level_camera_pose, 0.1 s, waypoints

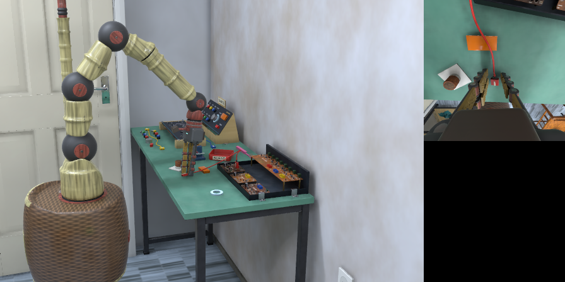R -94 681 1957, -12 99 -12, 46 -6 -89, 32. Base. Camera 707, 0 27 96, 100 0 0
R477670739488599488546494411032 B500500500

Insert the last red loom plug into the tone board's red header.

R476671739488598487546494412000 B500499500
